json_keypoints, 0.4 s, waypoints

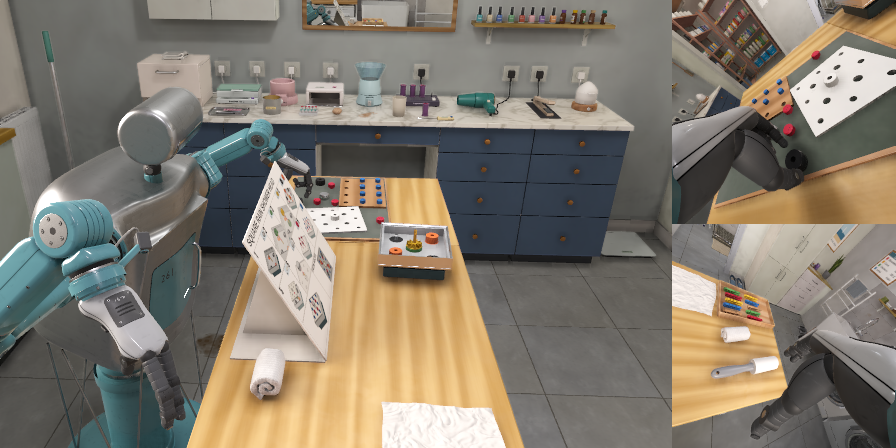R 465 -553 1072, 0 0 -100, 87 -50 0, 96, tips 15 -12 123, 21 106 124, 4 106 125. L 297 529 871, 0 -1 -100, -86 -51 0, 25, tips 15 -19 124, 15 -75 126, 7 -43 74. Base. Camera 836 -1047 1588, -23 87 -44, 97 26 1
{"right": {"points": [465.5, -552.5, 1192.2, 415.3, -523.5, 1072.2, 515.7, -581.6, 1072.3], "thumb": [15.0, -12.0, 123.1], "index": [21.2, 105.6, 124.3], "middle": [4.0, 106.3, 125.3]}, "left": {"points": [296.6, 530.1, 991.3, 277.4, 518.0, 871.4, 316.1, 540.6, 871.2], "thumb": [14.6, -19.0, 124.4], "index": [14.8, -74.7, 125.6], "middle": [6.7, -43.0, 73.7]}, "base": [0.0, 0.0, 0.000]}

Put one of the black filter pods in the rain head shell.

{"left": {"points": [296.6, 530.3, 977.9, 280.4, 519.9, 857.9, 313.3, 539.2, 857.9], "thumb": [14.6, -24.0, 124.4], "index": [14.8, -68.7, 125.6], "middle": [6.7, -43.7, 73.2]}}
